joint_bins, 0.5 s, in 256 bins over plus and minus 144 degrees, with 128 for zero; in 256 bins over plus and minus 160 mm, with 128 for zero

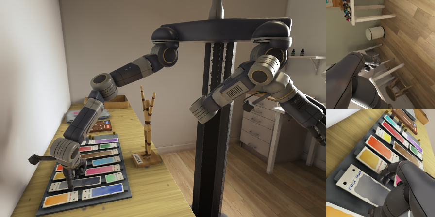R joints 34 63 -109 37 66 -91 151, 466 -417 29, -3 -2 -100, -73 -68 3, 56, tips 15 11 124, 24 82 125, 6 83 125, -10 40 66, -21 39 59. L joints -69 46 82 135 -95 -93 -35, 199 342 312, -70 29 -65, -58 -76 29, 96, tips 15 12 123, 21 -106 124, 4 -106 125, -13 -107 122, -28 -104 102. Torso joints 643. Base. Camera 906 212 533, -86 -44 -27, -46 89 1

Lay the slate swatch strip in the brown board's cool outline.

128 128 128 127 128 128 128 136 128 132 128 128 125 128 128 125 128 128 128 128 128 128 128 128 128 128 128 128 128 128 255 128 128 128 128 128 128 128 128 128 128 128 128 128 128 128 128 128 128 128
